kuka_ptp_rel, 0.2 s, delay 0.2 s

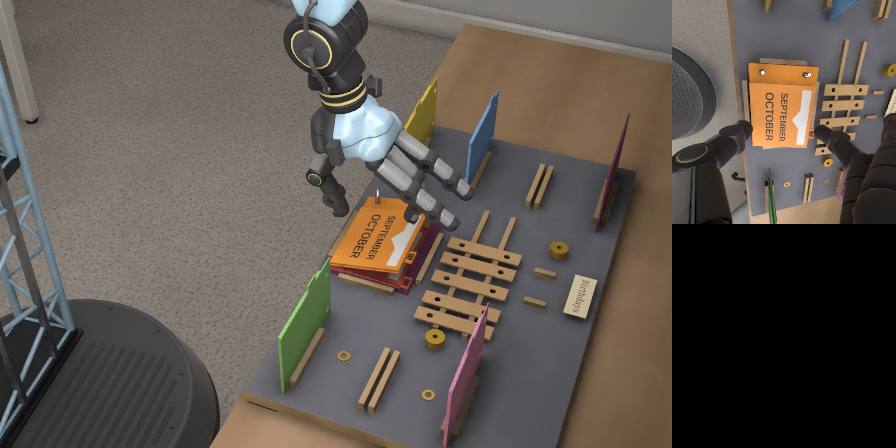R joints 2 66 4 116 9 -16 -2, 622 20 104, 23 1 -97, 97 -12 23, 84, tips 0 -55 176, 30 124 157, 0 52 178, -30 123 159. Torso joints 852. Camera 867 -978 1002, -21 71 -67, 96 28 -1

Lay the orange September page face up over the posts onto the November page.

GRIP(84.1)
